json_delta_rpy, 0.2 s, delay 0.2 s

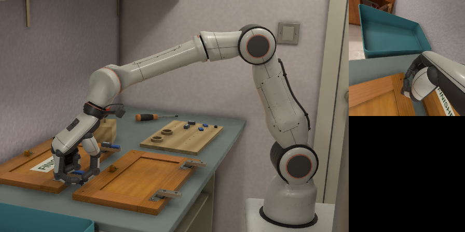R 654 135 840, -14 -9 -99, 84 52 -16, 0, tips 25 52 155, 26 79 156, 9 62 97, -14 58 86, -31 57 78. Camera 274 1383 1391, 10 -96 -26, -99 -11 3

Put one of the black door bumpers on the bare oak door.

{"arm": {"position": {"x": -0.2, "y": 0.3, "z": -0.9}}}
